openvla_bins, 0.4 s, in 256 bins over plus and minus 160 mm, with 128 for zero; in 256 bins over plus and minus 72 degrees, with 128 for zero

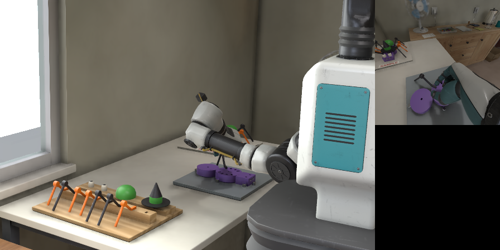R 107 87 1987, -22 66 71, 94 -6 35, 6, tips 15 31 125, 16 61 126, 7 43 74, -10 40 65, -21 39 59. Base. Camera 663, 3 -97 -24

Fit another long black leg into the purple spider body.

69 130 65 126 81 114 23 128 128 128 128 128 128 128 128 128 128 128 128 128 128 128 128 128 128
